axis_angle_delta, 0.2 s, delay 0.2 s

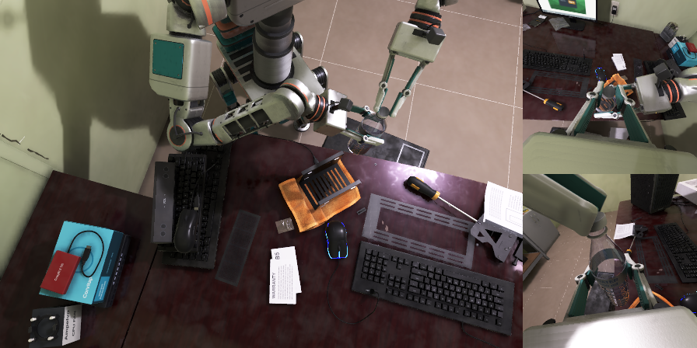R 587 -12 266, 53 73 -42, 81 -59 0, 57. L 575 -17 379, 49 -59 -64, -77 -64 0, 27. Camera 764 -463 1111, -25 14 -96, 49 87 0

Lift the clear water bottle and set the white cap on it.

right position: 0.0 0.0 0.1; gripper: 5.5
left position: 0.0 0.0 -0.1; rotation: 0.94 -0.34 0.02 0.4; gripper: 4.6
